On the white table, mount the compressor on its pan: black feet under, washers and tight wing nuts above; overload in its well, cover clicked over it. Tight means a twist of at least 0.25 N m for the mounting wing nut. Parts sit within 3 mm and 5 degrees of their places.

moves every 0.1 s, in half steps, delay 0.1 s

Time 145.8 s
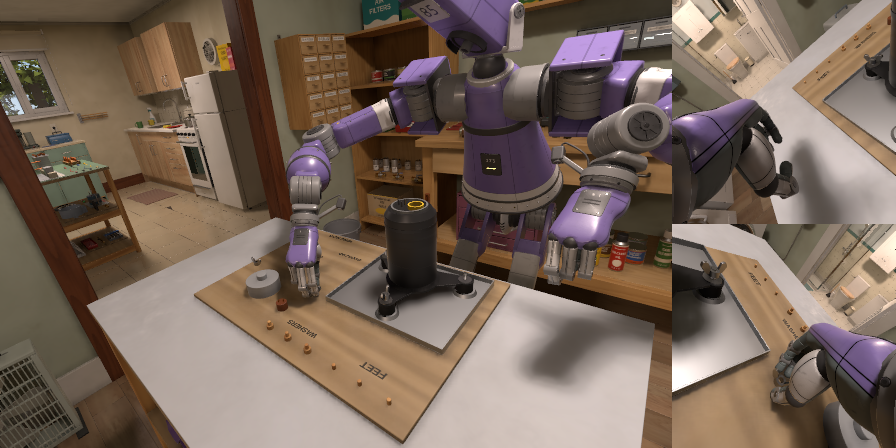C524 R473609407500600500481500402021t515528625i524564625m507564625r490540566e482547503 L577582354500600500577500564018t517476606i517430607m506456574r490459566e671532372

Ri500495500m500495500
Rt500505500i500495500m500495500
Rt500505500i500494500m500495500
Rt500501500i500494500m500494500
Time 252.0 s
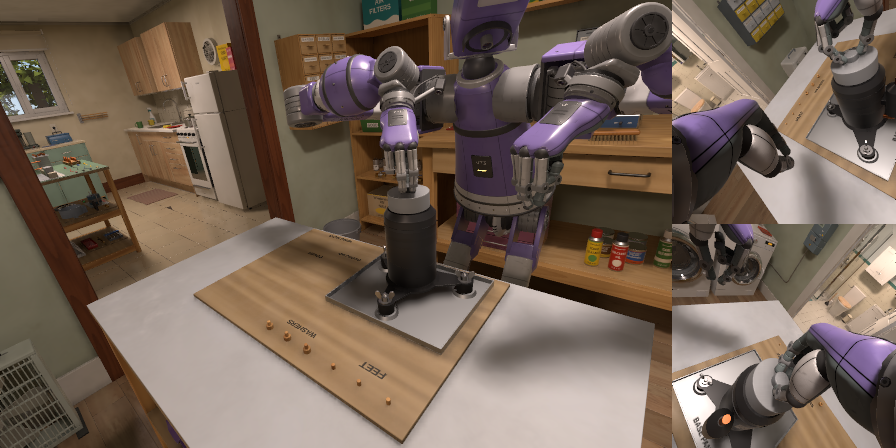C524 R527553399500600500479500402015t514532624i524561625m506562625r490543556e476518473 L567552363500600500595500530000t515462624i516444626m506457574r490460566e662525366

hold
R500504500
R500510500
R500516500
R500522500500500500500
R500526500
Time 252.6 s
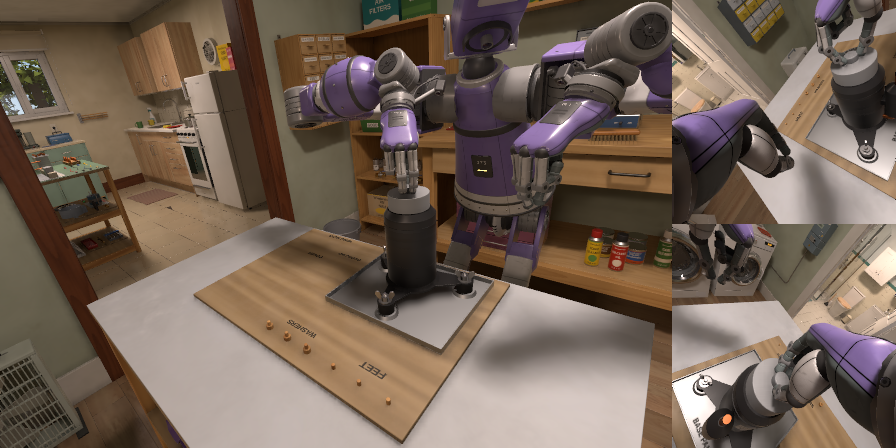C524 R527553399500600500479500402015t515532624i524561625m506562624r490543556e476518473 L567552364500600500595500530000t515462624i516444626m506457574r490460566e662525366

R500528500
R498530500
R498532500
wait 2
R500522500
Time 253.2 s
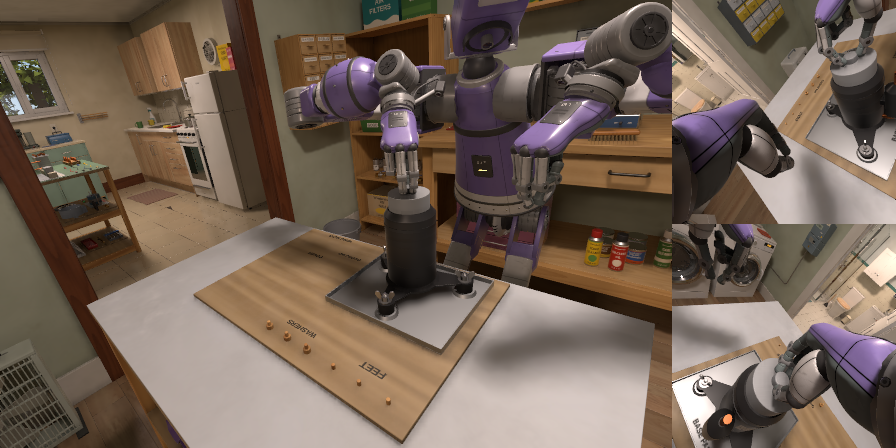C524 R527553399500600499479499402015t514532623i524561625m506562624r490543556e476519474 L567552364500600500595500530000t515462624i516444626m506457574r490460566e662525366

R500514500t502514496i499494498m500493498
R500512500t501505499i500498499m500498499
Rt500499500i500501500m500501500
Ri500501500
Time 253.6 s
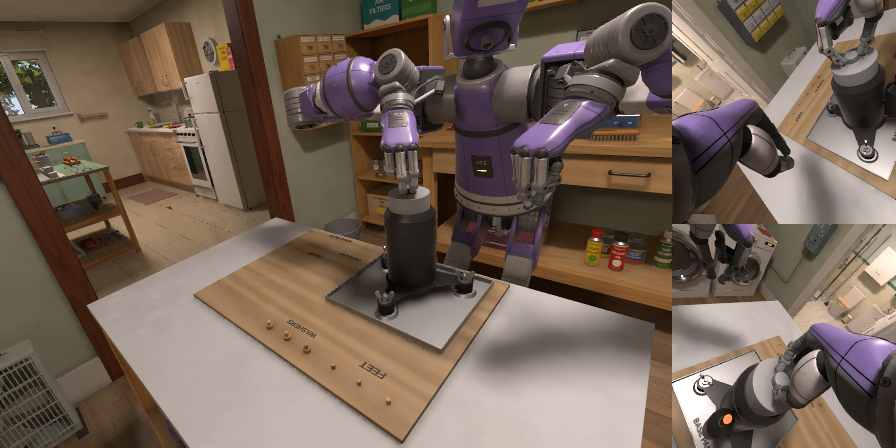C524 R527553399500600500479500402015t514531623i524562624m506562625r490543556e476518473 L567552363500600500595500530000t515462624i516444626m506457574r490460566e662525366

Rt500497500i500502500m500502500
Rt500497500i500503500m500503500
Rt500493501i500507501m500507501r500499502
Rt501488502i500513501m500512501r500499505
Rt501485502i500514501m500513501r500499505
Rt502484502i500514501m500511501r500499506
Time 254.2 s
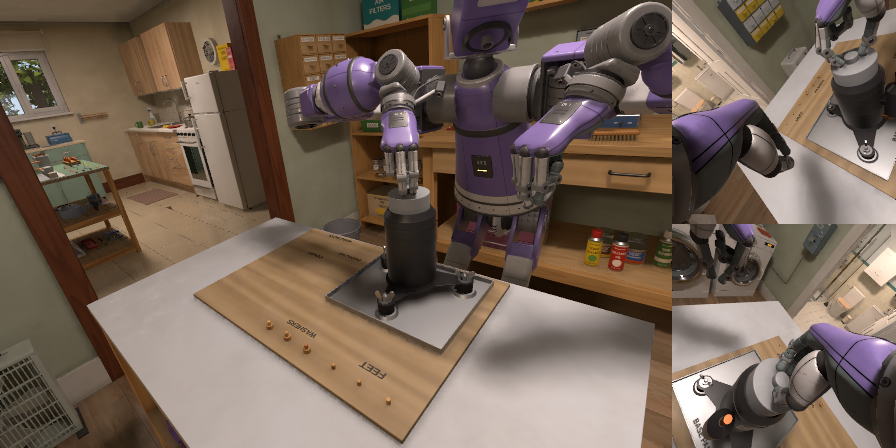C524 R527553399500600499479499402026t514528623i524569624m506570624r490542559e476518473 L567552364500600500595500530000t515462624i516444626m506457574r490460566e662525366

Rt501484502i499510501m501508501r500499505
Rt501485502r500499504
R500510502t501486501m501503501
R500502502t500495500i501497500m500497500
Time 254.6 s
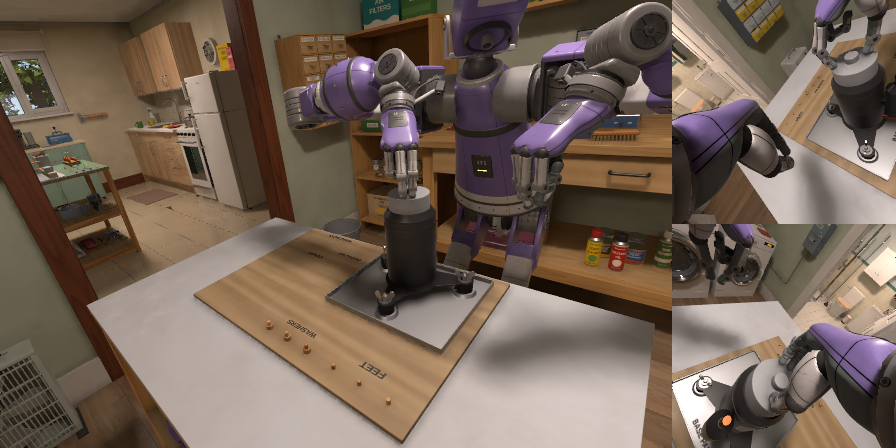C524 R527553399500600499479499402044t515520624i523580625m507579625r490541565e476518473 L567552363500600500595500530000t515462624i516444626m506457574r490460566e662525366

R500492502t500499500i501496500m500496500
R500490502t499504500i501495500m500495500
Rt500506500i500498500m500498500
Rt501514498i499494499m499495499r500500498
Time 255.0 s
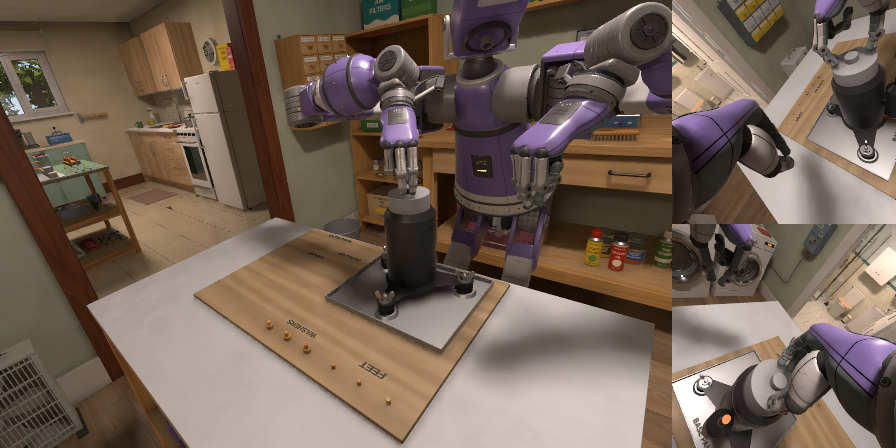C524 R527552400500600500479500402042t515518624i524576625m507575625r490540566e476518473 L567552363500600500595500530000t515462624i516444626m506457574r490460566e662525366

Rt500501500i500498500m500499500r500500501
R500496500r500500501
R498480500
R492462503i500501500m500501500
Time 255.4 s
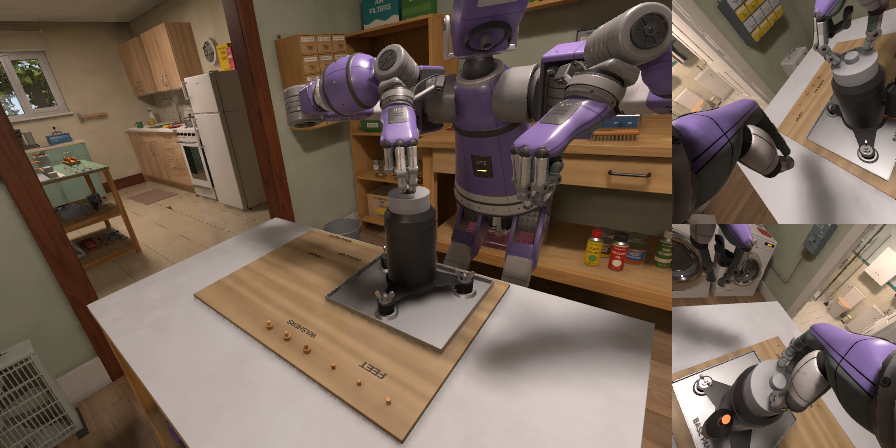C524 R527551400500600500479500402037t515521624i524573625m507573625r490540566e476517473 L567552363500600500595500530000t515462624i516444626m506457574r490460566e662525366

R470462519
R445472537
R427490552
R421504554e483514600
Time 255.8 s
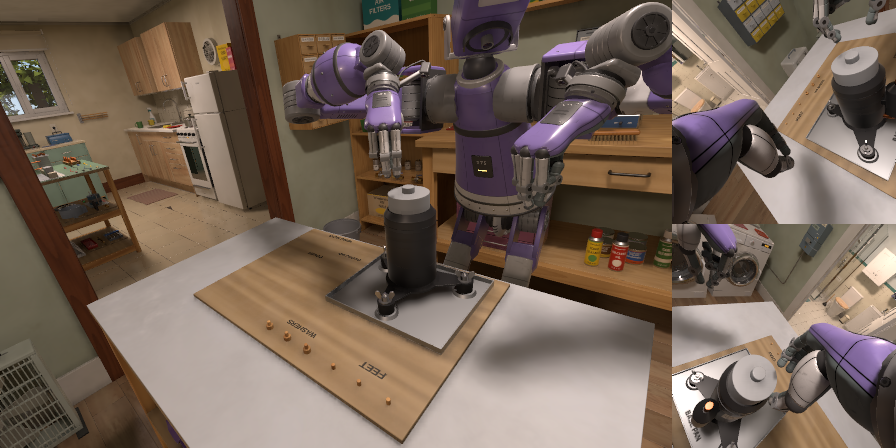C524 R519544405500600500479500402039t515520624i524574625m507574625r490540566e475515480 L567552363500600501595500530000t515462624i516444626m506457574r490460566e662525366

R417510555
R417512555
R417512555
R417510555
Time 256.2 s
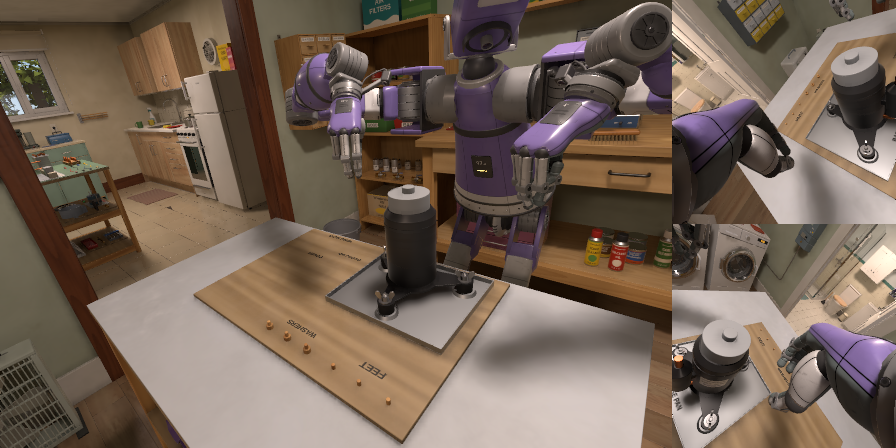C524 R502546417500600500479500402039t515520624i524574625m507574625r490540566e472519502 L567552363500600501595500530000t515462624i516444626m506457574r490460566e662525366

R419510555
R421510554
R419510555
R425510550
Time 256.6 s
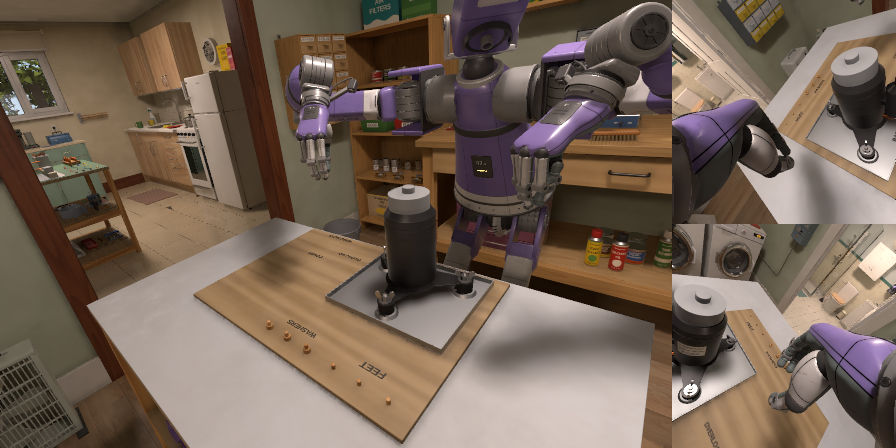C524 R485548428500600500479500402039t515520624i524574625m507574625r490540566e475523520 L567552363500600501595500530000t515462624i516444626m506457574r490460566e662525366

R438508542
R454506531
R474504516
hold
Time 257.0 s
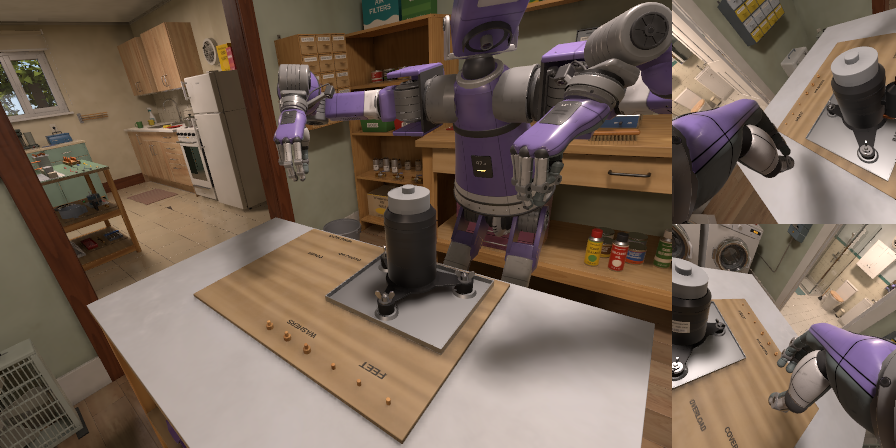C524 R473550437500600500479500402039t515520624i524574625m507574625r490540566e479524531 L567552363500600500595500530000t515462624i516444626m506457574r490460566e662525366

hold
hold
hold
hold
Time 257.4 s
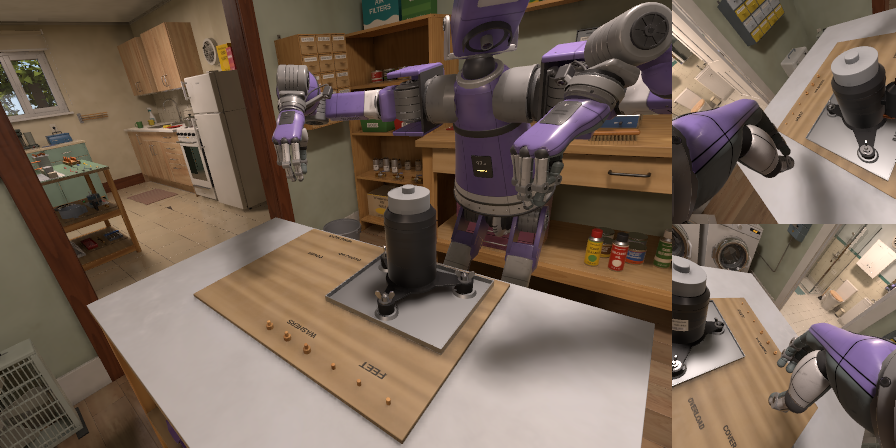C524 R472550437500600500479500402039t515520624i524574625m507574625r490540566e479524531 L567552363500600500595500530000t515462624i516444626m506457574r490460566e662525366

hold
hold
hold
hold
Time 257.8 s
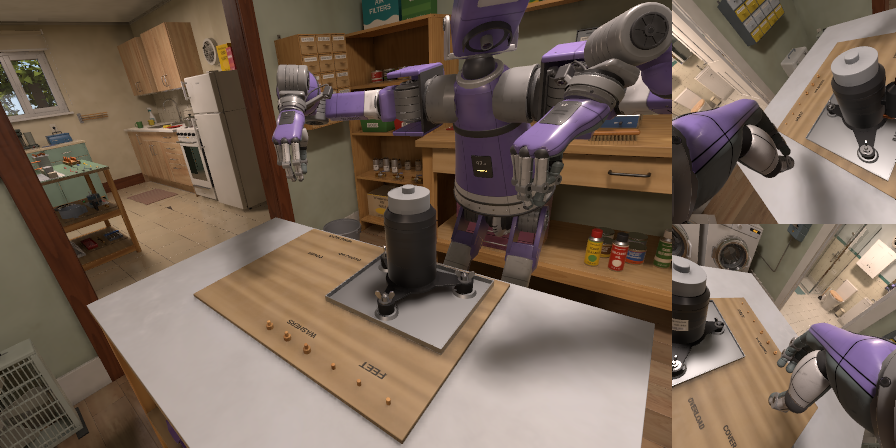C524 R472550437500600500479500402039t515520624i524574625m507574625r490540566e479524531 L567552363500600500595500530000t515462624i516444626m506457574r490460566e662525366

hold
hold
hold
hold
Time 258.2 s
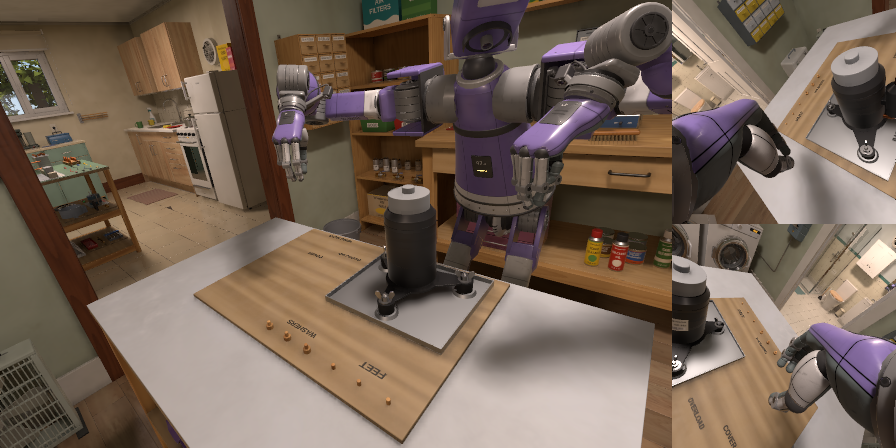C524 R472550437500600500479500402039t515520624i524574625m507574625r490540566e479524531 L567552363500600500595500530000t515462624i516444626m506457574r490460566e662525366

done
